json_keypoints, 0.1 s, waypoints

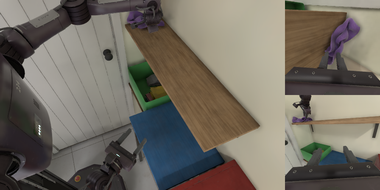R 399 -60 1132, 84 54 -9, 54 -84 0, 64. L 688 461 1258, 27 74 -62, 1 64 77, 22. Base. Camera 335 -364 1800, 20 58 -79, 93 -38 -5
{"right": {"points": [298.5, -124.6, 1142.9, 376.4, -24.8, 1131.8, 421.7, -95.4, 1132.0]}, "left": {"points": [655.9, 372.3, 1332.3, 688.5, 474.2, 1274.0, 687.9, 447.0, 1241.5]}, "base": [0.0, 0.0, 0.000]}

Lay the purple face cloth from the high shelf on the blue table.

{"right": {"points": [298.6, -124.6, 1142.4, 376.5, -24.8, 1131.4, 421.8, -95.4, 1131.5]}, "left": {"points": [659.6, 370.2, 1326.7, 692.4, 473.4, 1270.8, 688.0, 447.9, 1237.3]}, "base": [0.1, 0.6, 0.000]}
